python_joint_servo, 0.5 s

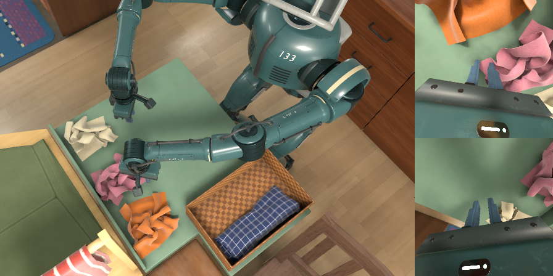R joints 100 32 -102 83 -81 85 -85, 528 -162 71, 0 0 -100, 72 70 0, 19. L joints 92 -5 -111 35 109 -80 80, 604 19 15, 0 0 -100, 67 -74 0, 19. Torso joints 247. Base. Camera 734 437 1212, -28 -31 -91, -79 61 4
right.servo_j([1.738, 0.561, -1.774, 1.449, -1.411, 1.476, -1.480])
right.gripper.move(0.019)
left.servo_j([1.609, -0.081, -1.929, 0.607, 1.899, -1.401, 1.388])
left.gripper.move(0.019)
torso.move(0.247)
base.move(0.000, 0.000, 0.000)

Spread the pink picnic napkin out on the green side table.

right.servo_j([1.738, 0.560, -1.774, 1.445, -1.411, 1.476, -1.482])
left.servo_j([1.596, -0.088, -1.928, 0.589, 1.893, -1.397, 1.380])
